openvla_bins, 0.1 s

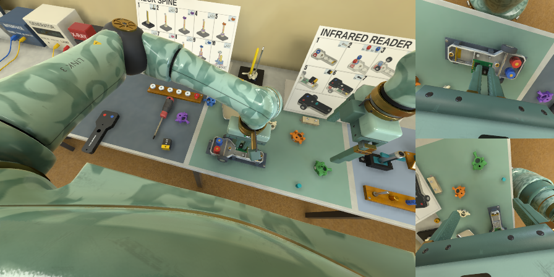R 321 -3 400, 0 45 89, -26 86 -44, 110. L 112 20 530, 0 44 90, -97 -23 11, 13. Base. Camera 1362, 0 -45 -89

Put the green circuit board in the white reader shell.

128 128 128 128 128 128 255 128 128 128 128 128 128 1 128 128 128
